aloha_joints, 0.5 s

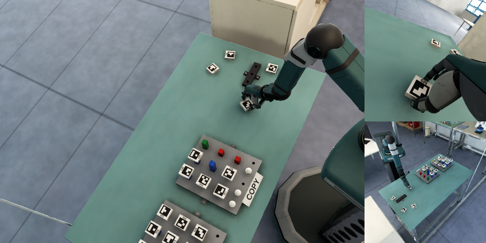R joints -4 50 121 -31 25, 560 64 35, 7 26 -96, 96 -27 0, 26, tips 16 18 125, 15 75 126, 7 45 63. Torso joints 755. Base. Camera 101 644 1322, 42 -22 -88, -68 -72 -15
[-0.071, 0.873, 2.119, -0.539, 0.435, 0.28, 0.016, 0.018, 0.125, 0.015, 0.075, 0.126, 0.007, 0.045, 0.063, 0.755, 0.000, 0.000, 0.000]

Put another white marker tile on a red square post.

[-0.128, 0.824, 2.179, -0.551, 0.434, 0.12, 0.016, 0.025, 0.123, 0.016, 0.068, 0.124, 0.007, 0.044, 0.066, 0.755, 0.000, 0.000, 0.000]
